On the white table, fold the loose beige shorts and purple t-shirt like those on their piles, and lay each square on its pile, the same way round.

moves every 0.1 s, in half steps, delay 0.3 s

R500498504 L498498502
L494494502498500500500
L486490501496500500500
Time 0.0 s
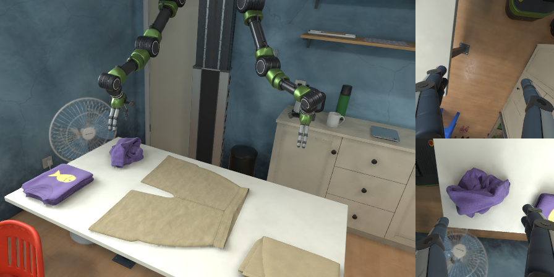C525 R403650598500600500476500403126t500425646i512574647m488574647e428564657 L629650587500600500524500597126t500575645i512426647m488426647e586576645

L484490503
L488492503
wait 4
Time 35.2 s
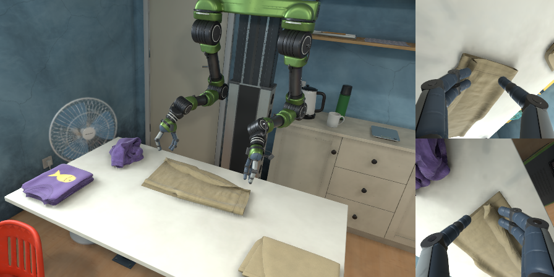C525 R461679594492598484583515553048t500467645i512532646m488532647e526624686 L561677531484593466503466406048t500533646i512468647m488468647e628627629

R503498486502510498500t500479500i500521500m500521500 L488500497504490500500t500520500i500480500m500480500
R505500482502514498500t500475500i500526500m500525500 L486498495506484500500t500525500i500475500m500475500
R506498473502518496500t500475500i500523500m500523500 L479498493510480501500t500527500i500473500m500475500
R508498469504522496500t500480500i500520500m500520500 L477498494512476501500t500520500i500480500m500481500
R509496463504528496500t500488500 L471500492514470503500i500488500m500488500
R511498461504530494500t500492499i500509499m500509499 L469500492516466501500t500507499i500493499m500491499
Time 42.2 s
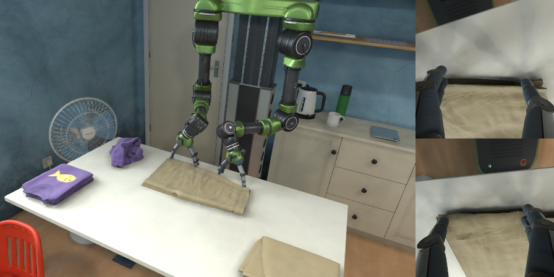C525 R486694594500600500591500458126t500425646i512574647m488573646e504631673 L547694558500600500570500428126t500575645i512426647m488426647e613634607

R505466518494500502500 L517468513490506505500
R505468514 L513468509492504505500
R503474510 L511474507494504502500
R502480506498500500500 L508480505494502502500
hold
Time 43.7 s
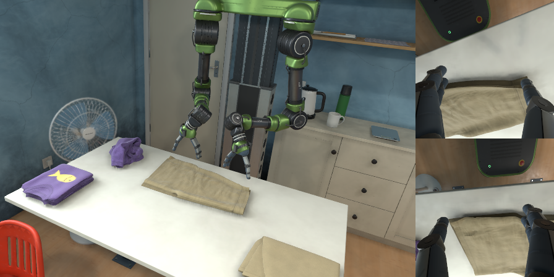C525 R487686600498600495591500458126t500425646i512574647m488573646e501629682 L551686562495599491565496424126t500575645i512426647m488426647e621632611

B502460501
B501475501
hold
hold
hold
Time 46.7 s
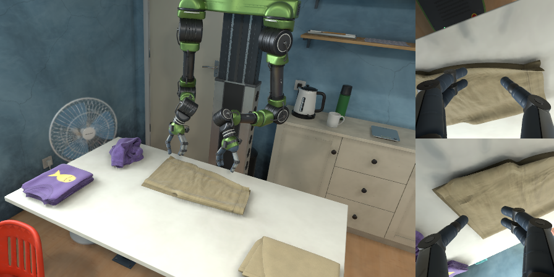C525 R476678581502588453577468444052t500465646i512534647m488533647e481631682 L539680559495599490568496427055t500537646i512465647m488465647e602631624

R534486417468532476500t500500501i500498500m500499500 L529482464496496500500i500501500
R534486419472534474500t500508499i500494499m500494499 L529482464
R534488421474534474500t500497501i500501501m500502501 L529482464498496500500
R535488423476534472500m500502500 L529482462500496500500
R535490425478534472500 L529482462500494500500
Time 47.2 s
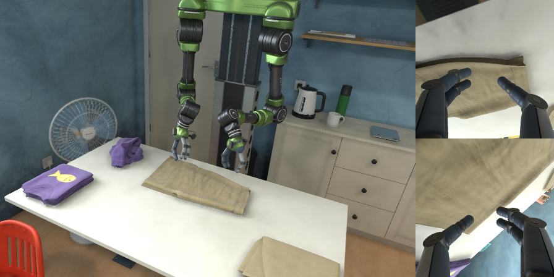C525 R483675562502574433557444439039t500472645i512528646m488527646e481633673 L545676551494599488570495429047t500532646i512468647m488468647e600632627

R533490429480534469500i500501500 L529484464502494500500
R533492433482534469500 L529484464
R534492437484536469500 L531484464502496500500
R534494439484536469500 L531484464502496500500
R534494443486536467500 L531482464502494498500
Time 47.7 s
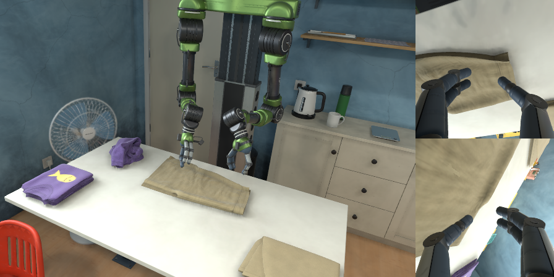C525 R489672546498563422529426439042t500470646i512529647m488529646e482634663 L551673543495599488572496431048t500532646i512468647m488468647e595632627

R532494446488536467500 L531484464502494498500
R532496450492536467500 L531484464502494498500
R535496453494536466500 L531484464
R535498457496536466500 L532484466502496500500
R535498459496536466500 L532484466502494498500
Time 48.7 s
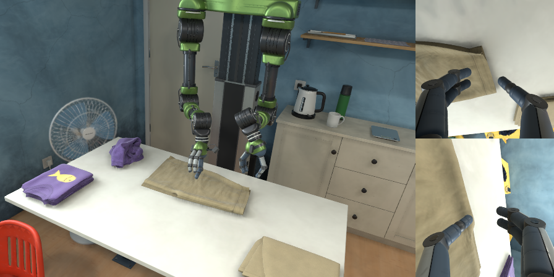C525 R502671525482557420463420452042t500470646i512529647m488529646e486633644 L563667528496600491577497436048t500532646i512468647m488468647e586634619

R540502477506534466500 L532484466502494498500
R543502481508534465500 L532484466502494498500
R543504483510536465500 L532484466
R545504487510536465500 L531484464502496500500
R547506489512534465500 L532484466502496500500
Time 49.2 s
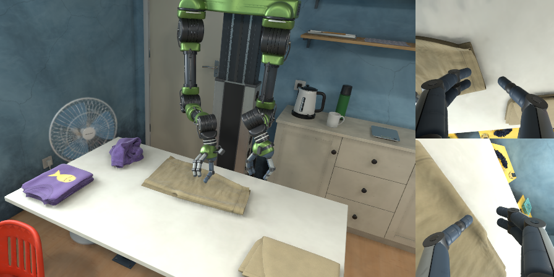C525 R510672519477563426434434464042t500470646i512529647m488529646e489632637 L570664520497600493579498439048t500532646i512468647m488468647e583634612

R549506490512534465500 L533484464502494498500
R552506492516534465500 L534486466502494498500
R554506494516534465500 L534486466502494498500
R554508496518532467500 L534486466
R556508498520532467500 L532486466502496500500
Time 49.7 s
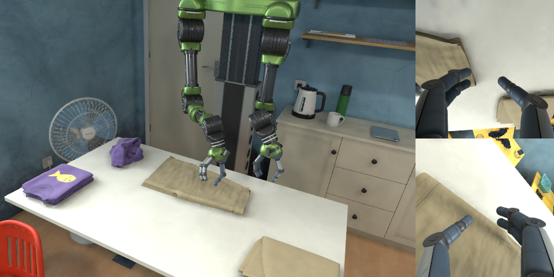C525 R520674516476574437413455479042t500470646i512529647m488529646e492629629 L576661512498600495581499442048t500532646i512468647m488468647e582634604

R558510500522532468500 L532486466502496500500
R558510502524532468500 L532486466502494498500
R560512502526530470500 L534486466502494498500
R560512504526530470500 L534486468502494498500
R562512504528530472500 L536486467502494498500
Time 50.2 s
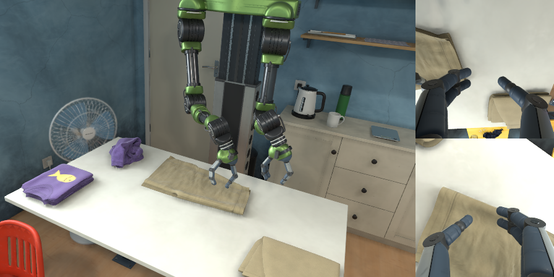C525 R531676516482586453403478496042t500470646i512529647m488529646e496626622 L583659505498600497583499444048t500532646i512468647m488468647e581633596

R563514506530530474500 L534486468
R561516506532528476500 L534486466502496500500
R555516506533526482500 L532488470502496500500
R547514507531522486500 L528488472502496500500
R538512505529518490500 L525490478502496498500
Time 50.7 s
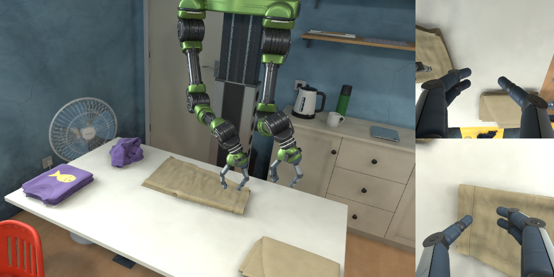C525 R544679516492596474401496515042t500470646i512529647m488529646e501621613 L590657498500600498585499447048t500532646i512468647m488468647e582631588

R532512504524516492500 L519490483
R522510504520512495500 L515494487
R516506505514508497500 L511494491500498500500
R508502503508504497500 L508496495
R504500502504502498500
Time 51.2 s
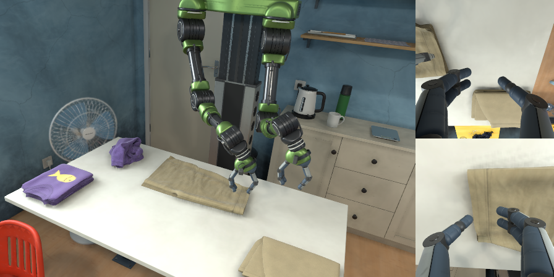C525 R553683517498600495404500529042t500470646i512529647m488529646e505614604 L596655492500600500586500449048t500532646i512468647m488468647e582629582

hold
hold
hold
L498498502
hold
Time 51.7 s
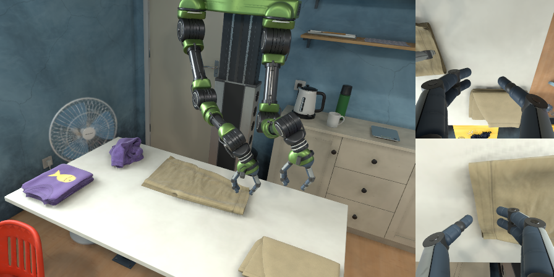C525 R555683517500600500405500532042t500470646i512529647m488529646e506612602 L597655491500600500587500450048t500532646i512468647m488468647e583629581

R498498504 L496498502
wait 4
R500512502500500504500
R504526502500500506500
R508538501503500508500
R510540501503500508500
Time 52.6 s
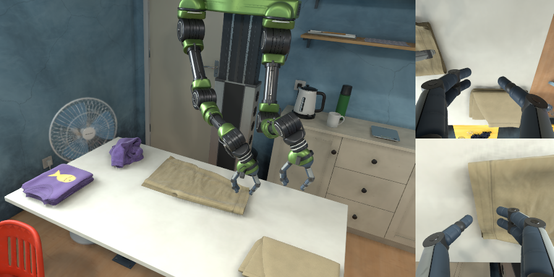C525 R555684517500600500405500532042t500470646i512529647m488529646e506612602 L597655491500600500587500450048t500532646i512468647m488468647e583629581

R510540501503500508500
R508538503501500508500
R504528504500500506500 L498496504
hold
hold
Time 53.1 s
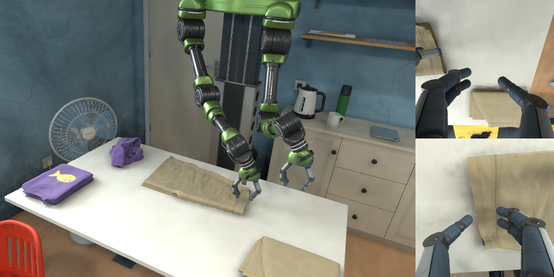C525 R556691517495600502405494532042t500470646i512529647m488529646e509607598 L597655491500600500587500450048t500532646i512468647m488468647e583629581

hold
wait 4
R498502504
R498504504
R498506504
R498506502
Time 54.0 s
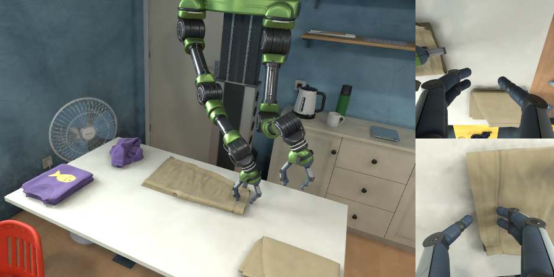C525 R557694517493600502406492532042t500470646i512529647m488529646e512603594 L596655491500600500587500450048t500532646i512468647m488468647e583629581

R498508504m500500501
Ri500501500
hold
hold
hold
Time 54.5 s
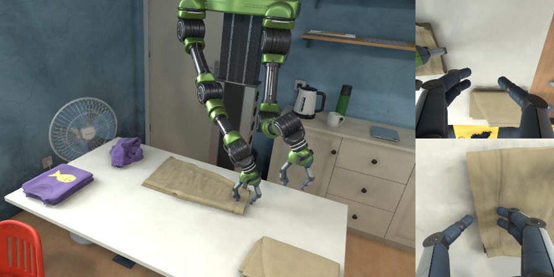C525 R557695517493600502406492532042t500470645i512529647m488529646e512602593 L596654491500600500587500450048t500532646i512468647m488468647e583629581

R494504506t500505500i500495500m500495500
R492504507
R490504507t500505500m500495500
R490502507t500505500i500495500m500495500
R490502507t500505500m500495500
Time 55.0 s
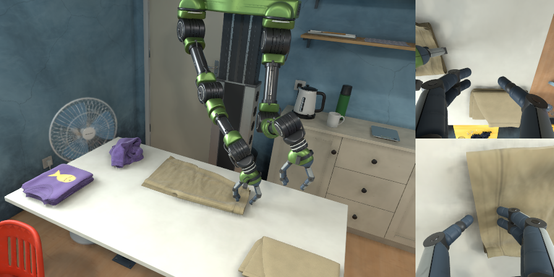C525 R557695517492600503406492532037t500473645i512528646m488528647e512602593 L596655491500600500587500450048t500532646i512468647m488468647e583629581

R488502507t500505500i500496500m500495500
R488502507t500505500i500496500m500495500
R488504507t500505500i500496500m500495500
R489504509t500505500i500496500m500496500
R491502509t500505500i500496501m500496501
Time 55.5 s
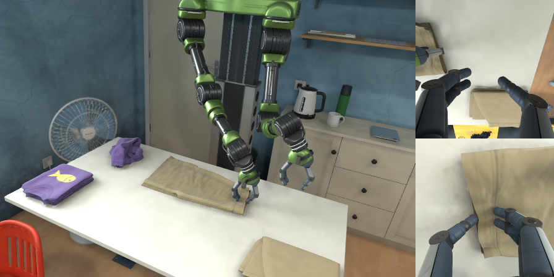C525 R555695518492600503406492532025t500480645i512522646m488522646e511604595 L597654491500600500587500450048t500532646i512468647m488468647e583629581

R491504509t500505500m500496501
R490504507t500506500i500496501m500496501
R489506509t500507499i500495500m500495500
R487506509t500502499i500495500m500494500
Ri500494500m500494500
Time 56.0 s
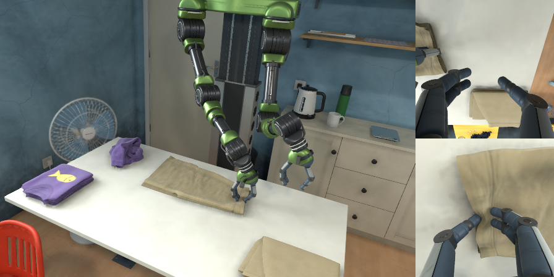C525 R554695518492600502406492532015t500484646i512517647m488517647e509606597 L596654491500600500587500450048t500532646i512468647m488468647e583629581

R492504507i500495500m500495500
R494504506i500495500m500495500
Ri500494500m500494500
Ri500494500
Ri500498499m500498499
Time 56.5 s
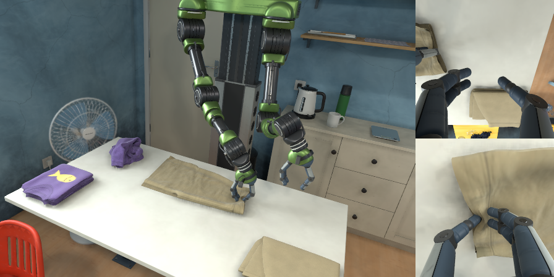C525 R552695518493600502406492532011t500484646i512512647m488511647e508608598 L596654491500600500587500450048t500532646i512468647m488468647e583629581

Rt500513495i500491496m500491496
Rt500523489i500483492m500484492
Rt500528485i500478490m500479490
Ri500482491m500483491
hold
R498496504
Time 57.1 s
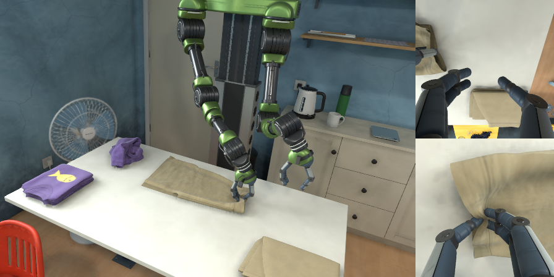C525 R552695518493600502406492532000t500490644i512506645m488505645e508608598 L597655491500600500587500450048t500532646i512468647m488468647e583629581

R496488504
R494478504500500498500
R488460507498500496500
R484442507497500492500t500522488
R480430507497500490500
R477426510497500490500
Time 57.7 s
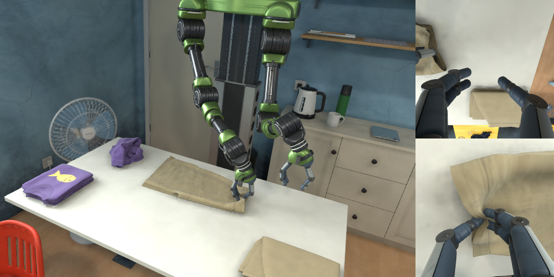C525 R552692519493600502406493532000t500490644i512506645m488505645e507610600 L597655491500600500587500450048t500532646i512468647m488468647e583629581

R475426510497500490500
R473430512497500490500
R475438512497500492500
R479452510498500494500
R485470509
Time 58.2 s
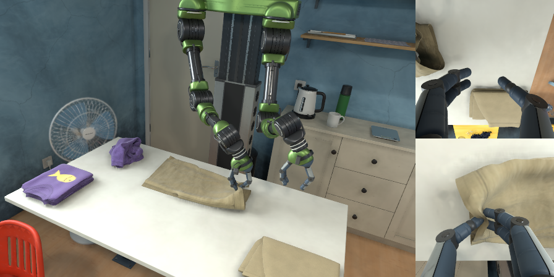C525 R547678520500600500405500532000t500490644i512506645m488505645e501617607 L596654491500600500587500450048t500532646i512468647m488468647e583629581

R492484505500500498500
hold
hold
hold
hold
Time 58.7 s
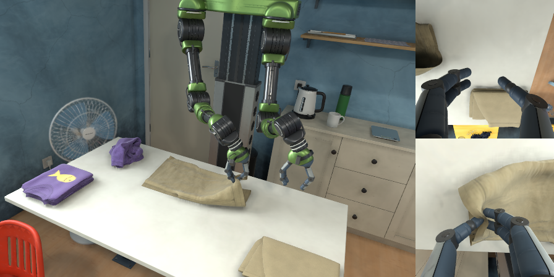C525 R545672521503600499405503532000t500490644i512506645m488505645e499619610 L596654491500600500587500450048t500532646i512468647m488468647e583629581

R504506500
R512518497500498504500
R520534495500498506500
R528546492503500508500
R528556492503500510500
R528560492503500510500
R524562494503500510500
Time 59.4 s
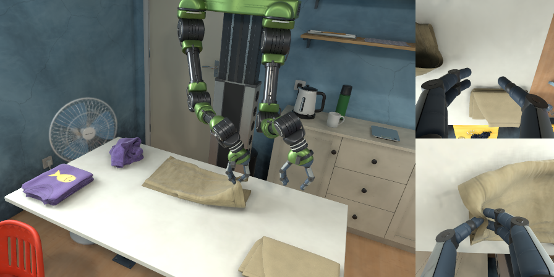C525 R547676520501600500405501531000t500490644i512506645m488505645e501617607 L596654491500600500587500450048t500532646i512468647m488468647e583629581

R520562497501500508500
R516554499500500506500
R512542501
R506524502
hold
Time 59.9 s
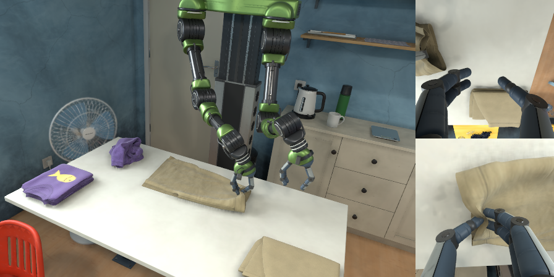C525 R552689518494600502405494532000t500490644i512506645m488505645e507611600 L596655491500600500587500450048t500532646i512468647m488468647e583629581

hold
hold
hold
hold
R498498504t500519490i500486493m500487493
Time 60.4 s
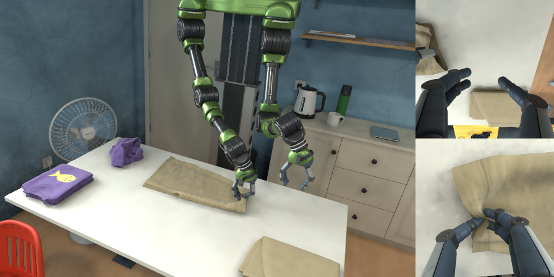C525 R553693518493600502405493532000t500490644i512506645m488505645e508609599 L596655491500600500587500450048t500532646i512468647m488468647e583629581

R496496504t500506496i500499498m500500498
R496496506t500490501i500514501m500515501
R496494506500500502500t500484502i500519502m500520502
R496496504t500481503i500519502m500520503
R496496504t500489501i500510501m500511501
Rt500497500i500503500m500504500
R496498504
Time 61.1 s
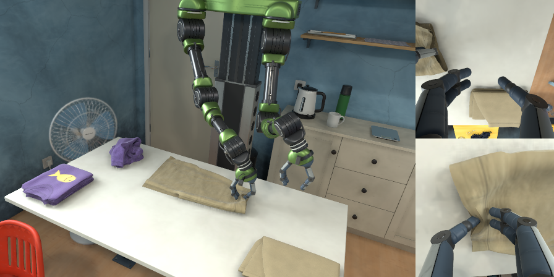C525 R552693519492600502405492532028t500477645i512522647m488522646e508609599 L596654491500600500587500450048t500532646i512468647m488468647e583629581

R496500504
hold
hold
R498500502
hold
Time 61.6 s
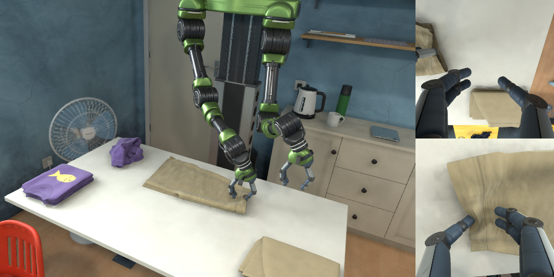C525 R552693519492600502405492532035t500473645i512525647m488526646e508610600 L596654491500600500587500450048t500532646i512468647m488468647e583629581

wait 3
R498506504
R498512504
R498516504
R498514502
R498512502
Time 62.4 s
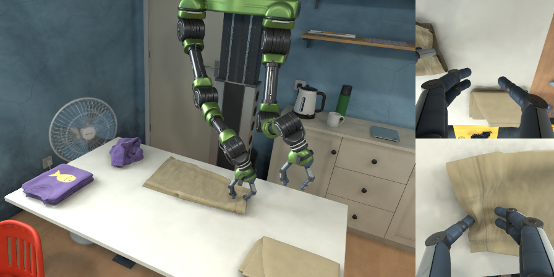C525 R552694519492600502405492532035t500473645i512525647m488526646e508609599 L596654491500600500587500450048t500532646i512468647m488468647e583629581

R498512504
R496512504502500500500m500499500
Rt500499501
Rt500498501
hold
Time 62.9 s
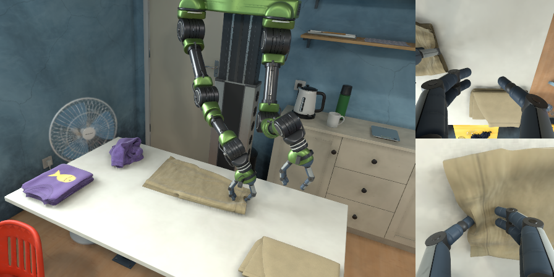C525 R552695519493600502405492532034t500475645i512526647m488526646e508608598 L596654491500600500587500450048t500532646i512468647m488468647e583629581

Ri500498500
Rt500497502
R496510506t500503501i500495500m500495500
R496508506
R496506506t500504500i500495500
Rt500504500i500495500m500495500
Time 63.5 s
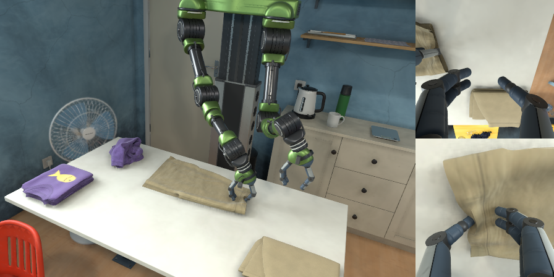C525 R552695519493600503405493531033t500476645i512526647m488525646e508607597 L596654491500600500587500450048t500532646i512468647m488468647e583629581

R497504508t500504500i500494500m500495500
Rm500495500
Rt500504500i500493499m500494499
R498506506t500505500i500493499m500494499
Ri500493499m500494500
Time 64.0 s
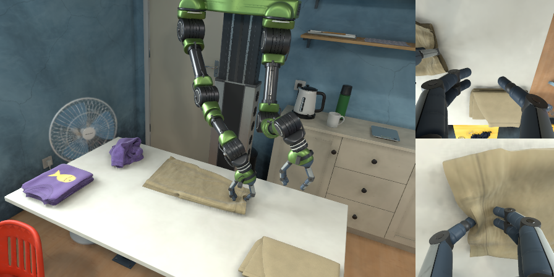C525 R552695519493600503405492532025t500480645i512522647m488522647e508608598 L596654491500600500587500450048t500532646i512468647m488468647e583629581

Rt500499500
R496508506t500499500i500494500m500494500
Ri500494499m500493499
R498506506i500493499m500498499
R498506506t500506498i500494498m500494498
Rt500516494i500487495m500487495
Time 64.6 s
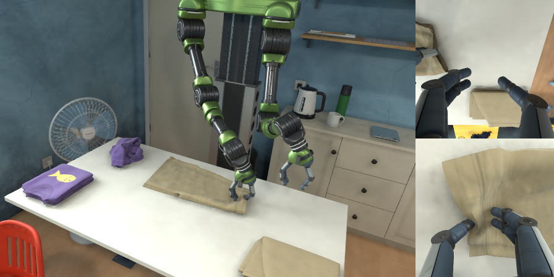C525 R552695519492600503405492532020t500481646i512518647m488518647e508607597 L596654491500600500587500450048t500532646i512468647m488468647e583629581

Rt500525488i500480491m500480491
Rt500523488i500480491m500479491
Rt500516492i500483493
R498506506i500483493
hold
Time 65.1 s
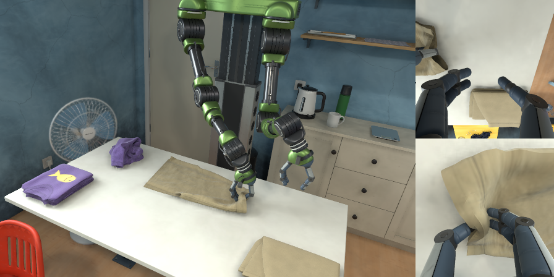C525 R552695519492600503405492532002t500492641i512512645m488511645e508608598 L596654491500600500587500450048t500532646i512468647m488468647e583629581

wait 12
R496496504
R495492508500500498500
R491482509498500496500
R487472511m500483493
R483458511498500494500t500516493
R481446511497500492500t500516492
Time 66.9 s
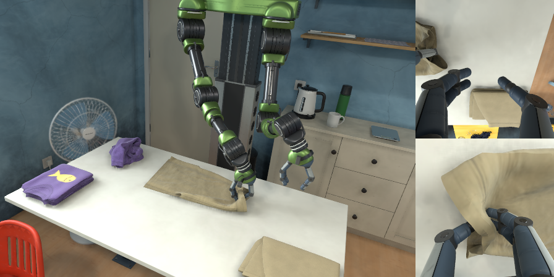C525 R551694519493600503405492532001t500492641i512510645m488511645e507609599 L597655491500600500587500450048t500532646i512468647m488468647e583629581

R477432512497500490500i500485493m500483492
R475424512497500490500i500484493
R471420512497500490500
R469420512497500490500
R465422515497500490500t500517491
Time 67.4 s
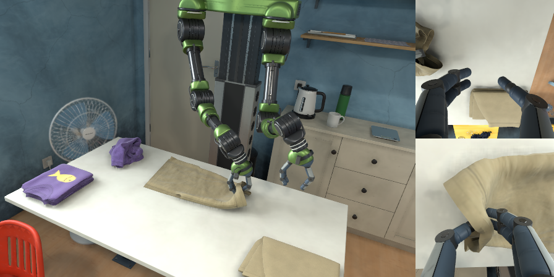C525 R548685521497600501405497532001t500492641i512510645m488510645e503615605 L596654491500600500587500450048t500532646i512468647m488468647e583629581

R461426515495500488500
R455430517495500488500
R451434518497500488500
R447440520497500490500
R449448520497500492500
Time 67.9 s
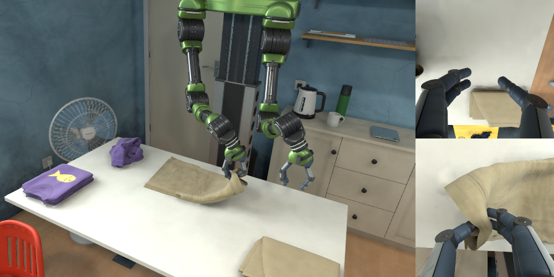C525 R541669523506600498405506532000t500492641i512509645m488510645e496622613 L596654491500600500587500450048t500532646i512468647m488468647e583629581

R455458517497500492500
R461466515
R469476512500500494500
R475480510
hold
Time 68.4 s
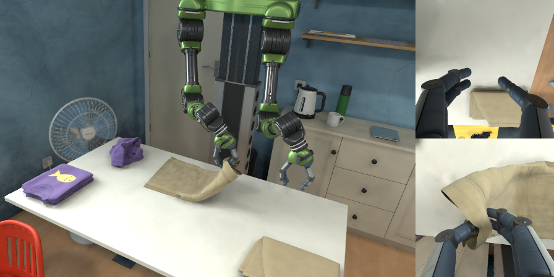C525 R531659526512599496406513532000t500492641i512509645m488510645e491624617 L596654491500600500587500450048t500532646i512468647m488468647e583629581

hold
R496498504
hold
hold
hold
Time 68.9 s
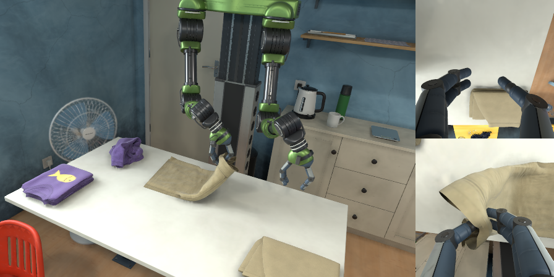C525 R528657527513599496406514532000t500492641i512509645m488510645e490625618 L596655491500600500587500450048t500532646i512468647m488468647e583629581

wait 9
R492494505498500498500
R484490507496500498500
R475484510494498496500
R465480513492498497500
R455474515490498495500
R443472518490498495500
R431474523487498493500
